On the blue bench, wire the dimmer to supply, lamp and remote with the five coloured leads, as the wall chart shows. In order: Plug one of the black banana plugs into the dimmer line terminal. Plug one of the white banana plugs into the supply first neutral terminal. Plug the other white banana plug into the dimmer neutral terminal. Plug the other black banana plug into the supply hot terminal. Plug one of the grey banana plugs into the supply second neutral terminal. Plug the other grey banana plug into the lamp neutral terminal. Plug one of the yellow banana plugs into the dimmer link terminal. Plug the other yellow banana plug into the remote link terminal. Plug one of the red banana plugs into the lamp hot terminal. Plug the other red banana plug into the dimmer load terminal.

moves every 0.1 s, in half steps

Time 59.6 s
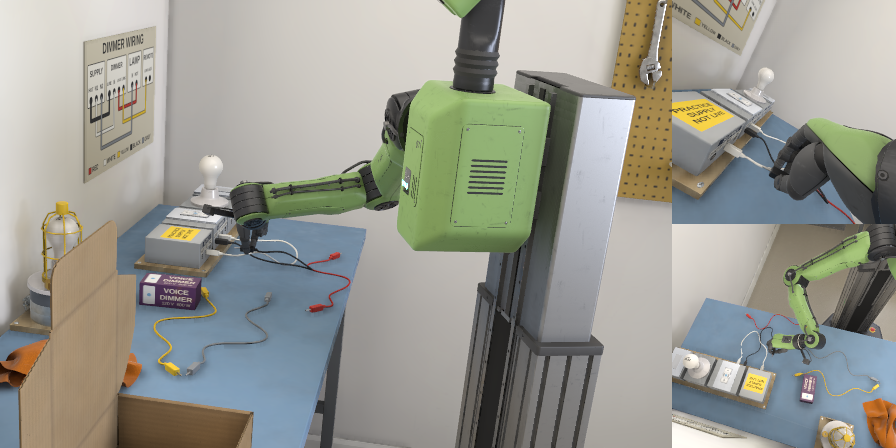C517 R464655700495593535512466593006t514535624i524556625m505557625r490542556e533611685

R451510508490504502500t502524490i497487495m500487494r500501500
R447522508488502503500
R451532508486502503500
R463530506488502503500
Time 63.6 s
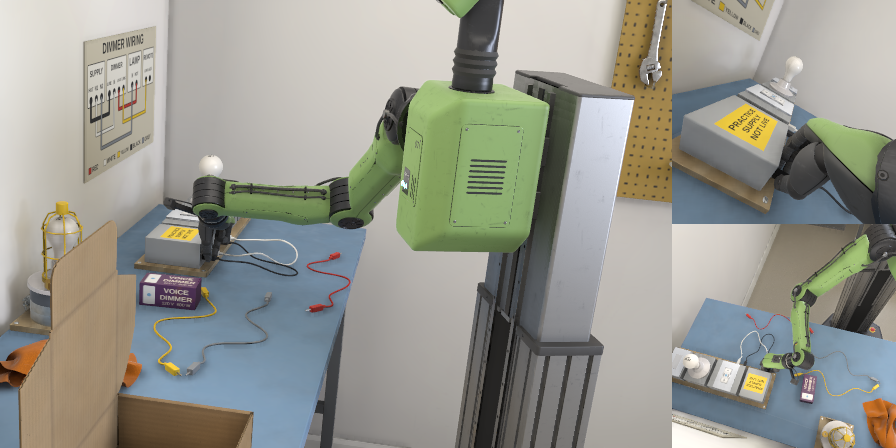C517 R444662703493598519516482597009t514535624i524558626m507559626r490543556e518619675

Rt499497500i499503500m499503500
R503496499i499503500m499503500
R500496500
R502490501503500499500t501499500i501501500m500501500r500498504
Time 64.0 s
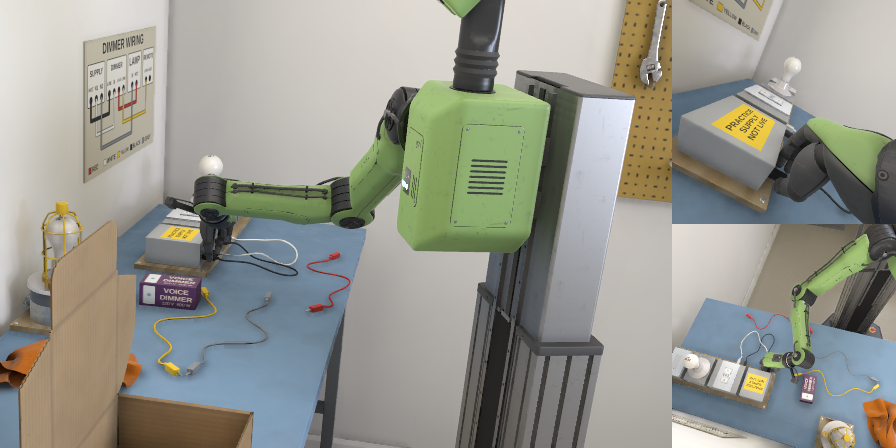C517 R445661703493598520516481597015t513532624i522562626m505562626r490543556e519618675

R510482498504500500500t501496500i501504500m501503499r500499505
R530472485510498502500t502496500r500499505
R556466469515496506500r500499505
R582468454517488511500r500499505
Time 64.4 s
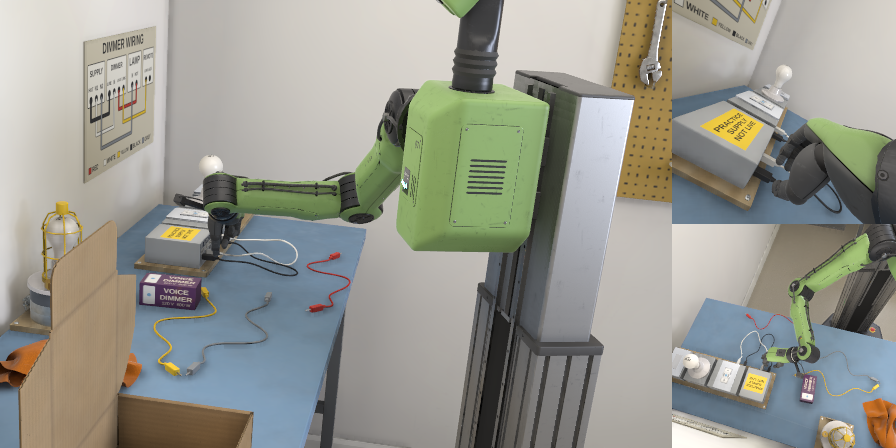C517 R451656700491596526515475596022t515528624i523565626m506565625r490541562e525616680

R596476443514482513500r500499504
R592482446509482510500
R576486454505486509500
R551490467502490505500
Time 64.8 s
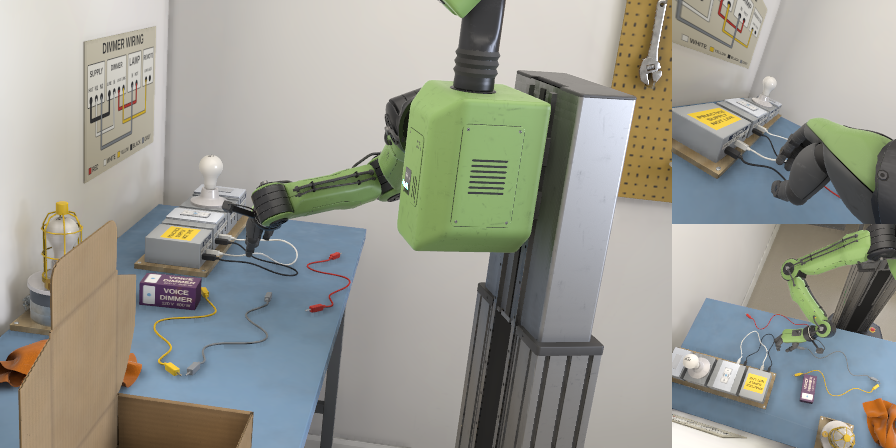C517 R469651689479592532505468595022t515528624i523566626m506565625r490540566e539605690

R530494480499494502500
R515498491
R504500495
hold
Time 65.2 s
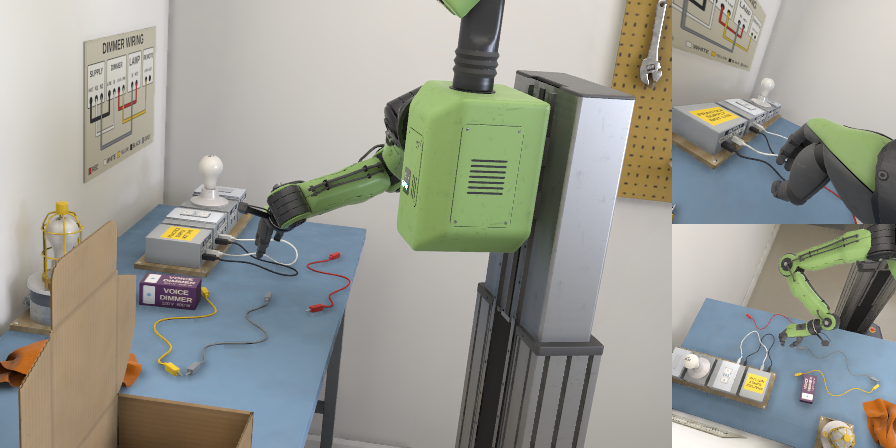C517 R473650686477592532503468595022t515528624i523566626m506565625r490540566e541602691

hold
hold
R500494500e500492500
R500480500e500480500
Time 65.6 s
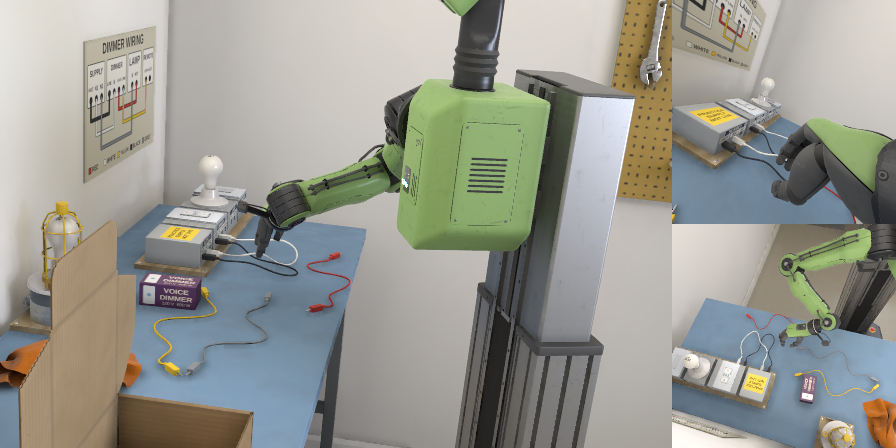C517 R473650686477592531503468595022t515528624i523566626m506565625r490540566e541602691

R500466500e500464500
R502454501e499456502
R502444501e497452503
R500444500e495452502
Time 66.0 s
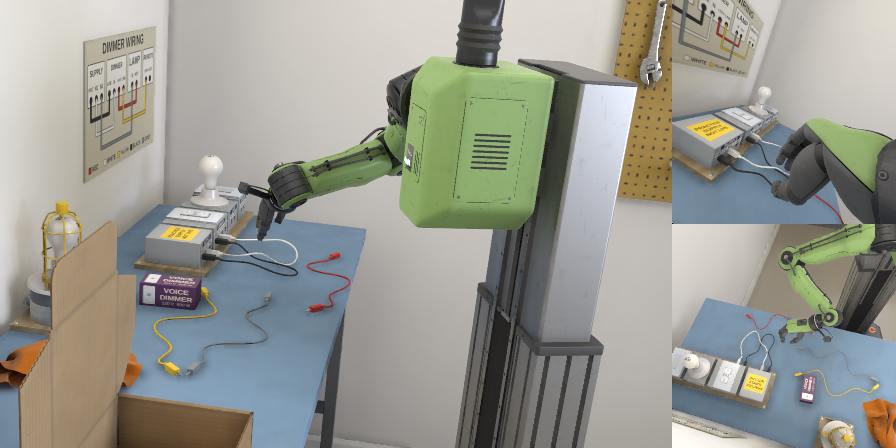C517 R473638686477592532503468595022t515528624i523566626m506565625r490540566e541593691

R499448502e497454501
R501454503e500456500
R501456503e500456500
R502454501e500456500
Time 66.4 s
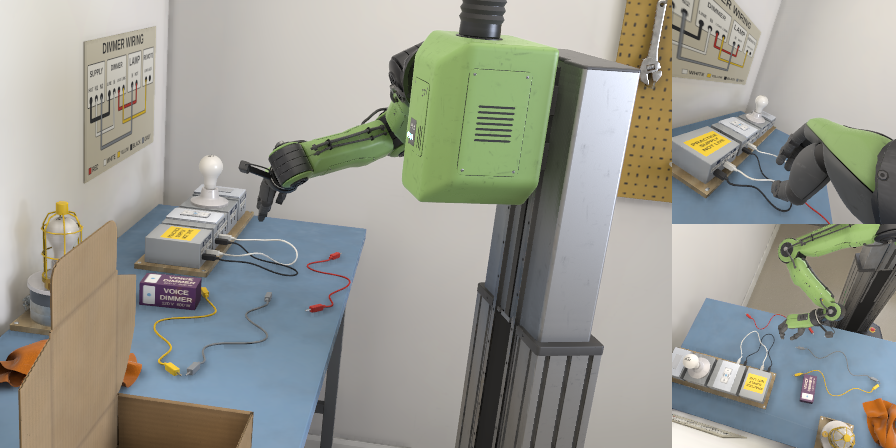C517 R473628686477592532503467594022t515528624i523566626m506565625r490540566e541583691

R502452501e500456500
R502454501e500454500
R501458503e502456501
R501468503e504460500
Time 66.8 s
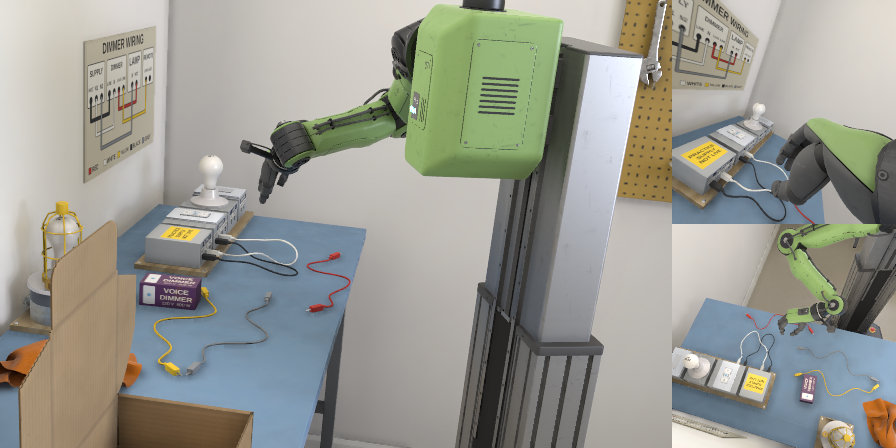C517 R473619686477592532503468595022t515528624i523566626m506565625r490540566e541573691

R500482500
hold
hold
hold
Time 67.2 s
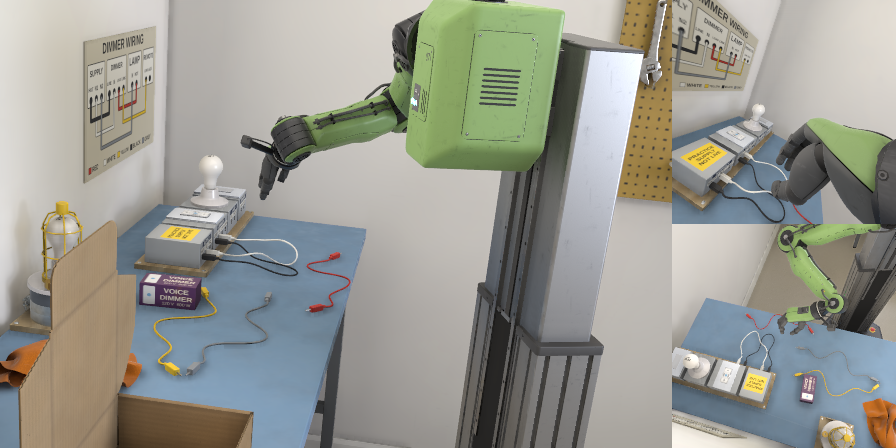C517 R473618686477592532503468595022t515528624i523566626m506565625r490540566e541570691

hold
hold
B500500503
R500500500 B500500509
B500500520
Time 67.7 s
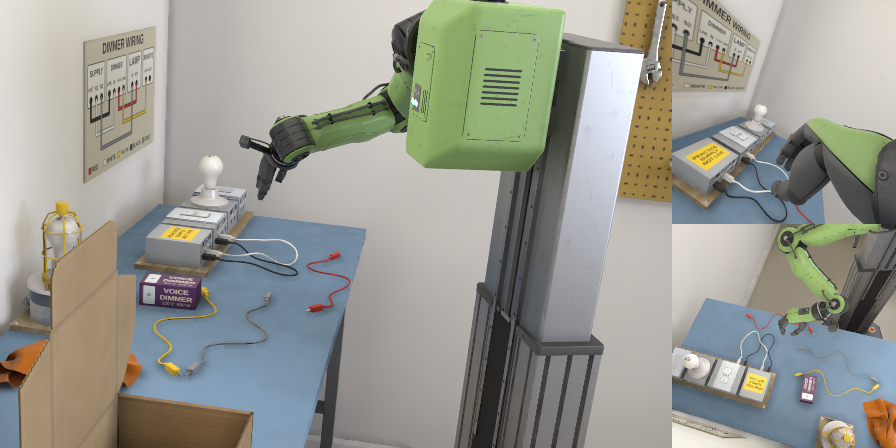C517 R472618685477592531502468595022t515528624i523566626m506565625r490540566e540570691

B500500530
B500500540
R499498497 B500500548
B500500556
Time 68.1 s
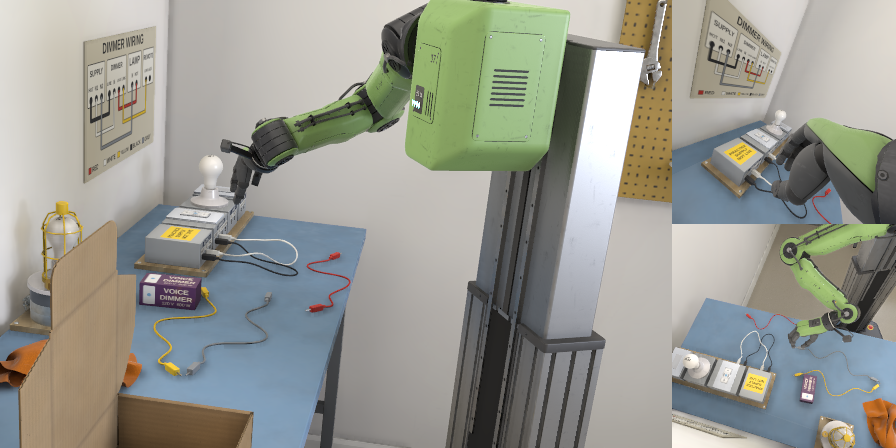C517 R459618671473592528489468594022t515528624i523566626m506565625r490540566e527570687

B500500563
R498500499 B500500569
B500500574
B500500577
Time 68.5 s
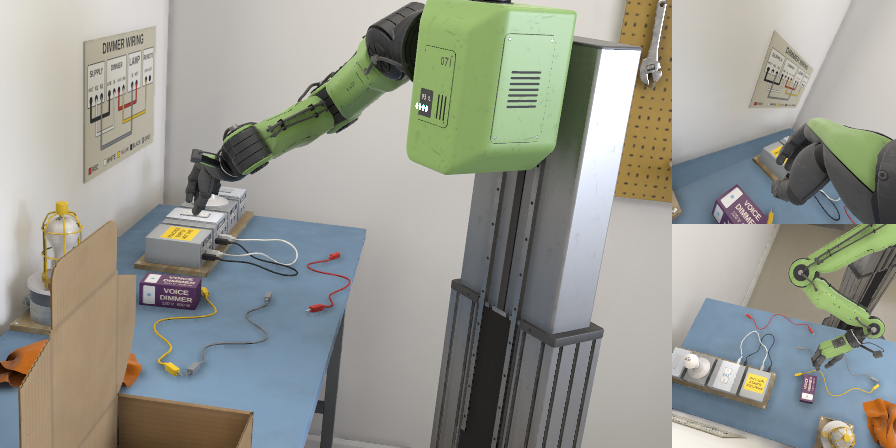C517 R441618645467592521469468590022t515528624i523566626m506565625r490540566e506570676

R501498498 B500500579
B500500580
B500500580
B500500578
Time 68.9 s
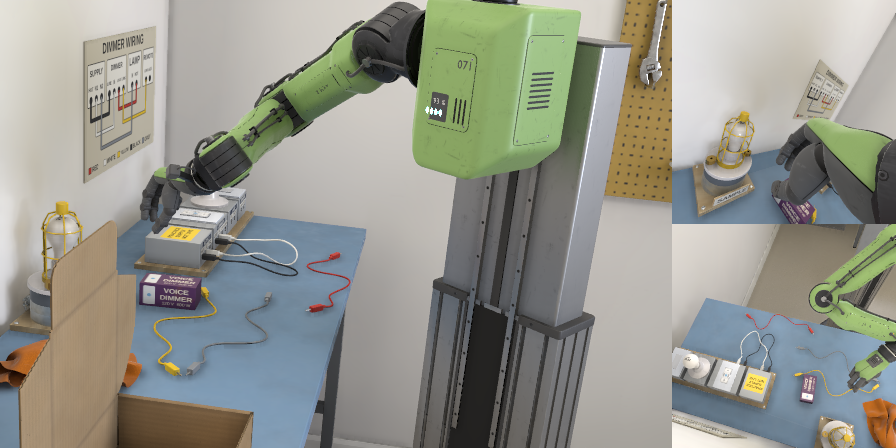C517 R429618613463592513448468580022t515528624i523566626m506565625r490540566e484570658

B500500574
B500500570
B500500564
B500500558
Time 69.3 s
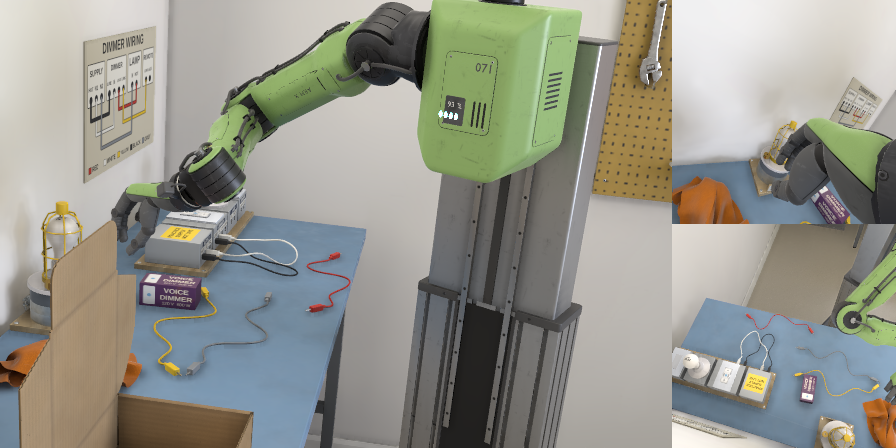C517 R425618583461592505433468567022t515528624i523566626m506565625r490540566e469570638

B500500550
B500500541
R501500503 B500500532
B500500523
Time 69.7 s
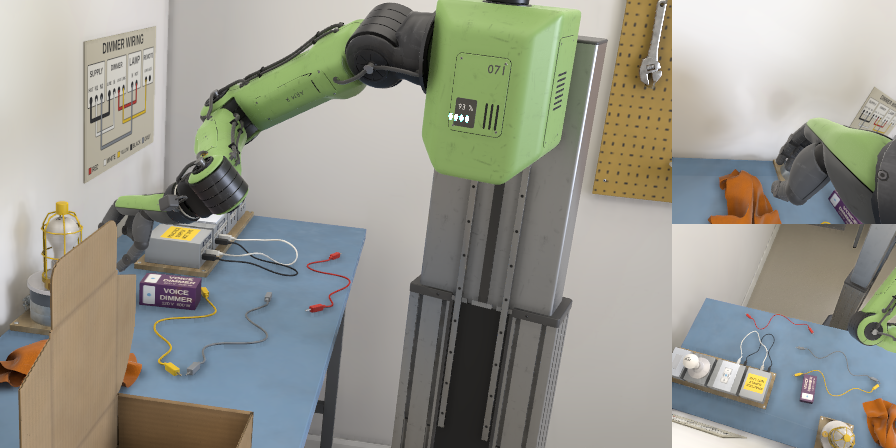C517 R425618566461592501426468559022t515528624i523566626m506565625r490540566e462570625

B500500512
R501500503 B499500504
B494500502
B486500505
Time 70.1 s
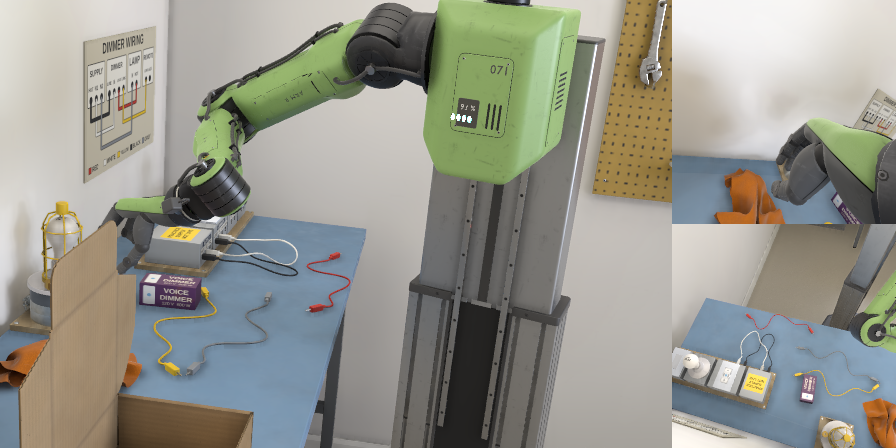C517 R425618565461592500425468558022t515528624i523566626m506565625r490540566e461570623

B478500509
B471500512
R501498503 B464500515
B457499517
